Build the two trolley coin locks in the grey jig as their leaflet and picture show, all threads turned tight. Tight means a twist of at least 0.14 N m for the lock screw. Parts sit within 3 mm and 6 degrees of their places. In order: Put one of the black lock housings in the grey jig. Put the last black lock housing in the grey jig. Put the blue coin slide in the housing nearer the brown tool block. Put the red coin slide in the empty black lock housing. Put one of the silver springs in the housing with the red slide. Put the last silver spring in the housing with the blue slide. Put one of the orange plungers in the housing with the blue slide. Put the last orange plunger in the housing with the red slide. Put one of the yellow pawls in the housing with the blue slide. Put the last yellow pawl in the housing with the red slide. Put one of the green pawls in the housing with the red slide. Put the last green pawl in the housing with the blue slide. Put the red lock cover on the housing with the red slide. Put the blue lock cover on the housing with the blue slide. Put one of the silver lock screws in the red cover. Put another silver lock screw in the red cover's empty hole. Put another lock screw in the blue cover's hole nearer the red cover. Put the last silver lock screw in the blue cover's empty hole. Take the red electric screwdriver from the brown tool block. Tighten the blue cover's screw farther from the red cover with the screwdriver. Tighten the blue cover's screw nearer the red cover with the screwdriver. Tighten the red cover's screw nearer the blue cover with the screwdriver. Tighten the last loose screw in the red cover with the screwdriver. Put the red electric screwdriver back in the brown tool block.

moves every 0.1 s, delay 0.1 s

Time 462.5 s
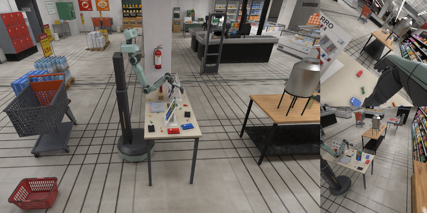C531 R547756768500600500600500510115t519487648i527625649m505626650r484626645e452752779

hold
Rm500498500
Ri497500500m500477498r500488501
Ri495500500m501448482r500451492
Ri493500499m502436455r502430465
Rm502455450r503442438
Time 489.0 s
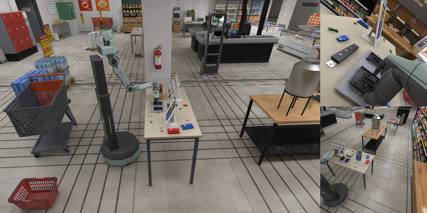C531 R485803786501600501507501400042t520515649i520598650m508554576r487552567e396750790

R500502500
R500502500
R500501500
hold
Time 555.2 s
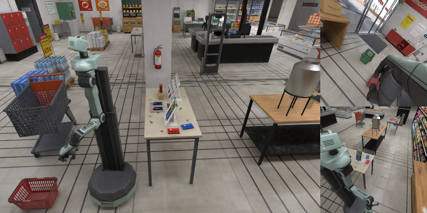C531 R307786513500600500404499472009t522536629i524577630m508552590r487549579e348745611

B525501534
B529501538
B533501541
R501501499 B536501545
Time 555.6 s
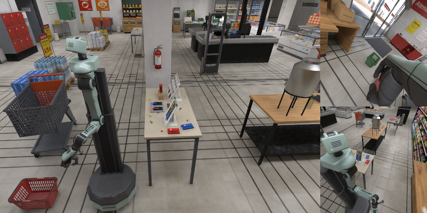C531 R321786496500600499408499460009t522536629i524577630m508552590r487549579e349745597

B538502549
R501500500500499500500 B540502553
B543502555
B546502557
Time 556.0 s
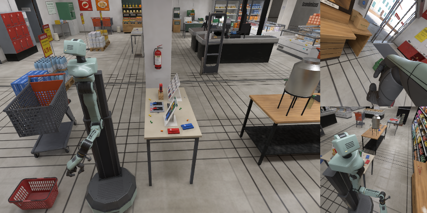C531 R340786478500600499415500447009t522536629i524577630m508552590r487549579e353745584

B548503561
B549503564
B550503564
B552503565
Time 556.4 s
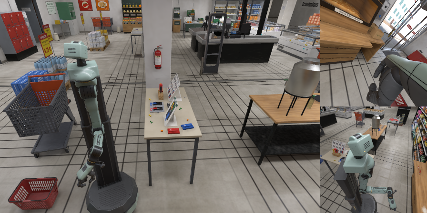C531 R368786458500600500427500432009t522536629i524577630m508552590r487549579e361745565

B553503567
R501500500 B554504568
B554504569
B554504568
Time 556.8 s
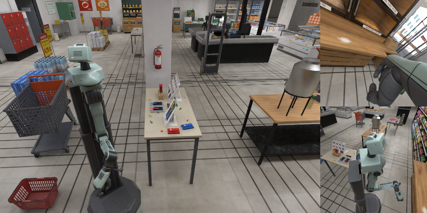C531 R404786443500600499443500418009t522536629i524577630m508552590r487549579e373745546

B554504568
B554504568
B553504567
B552504566
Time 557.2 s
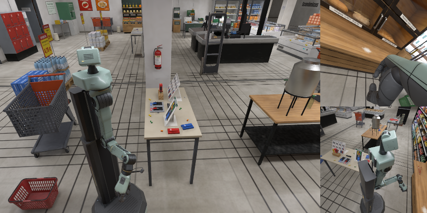C531 R447786435500600499465500406009t522536629i524577630m508552590r487549579e395745526

B552504564
B550503562
B548503559
B546503559
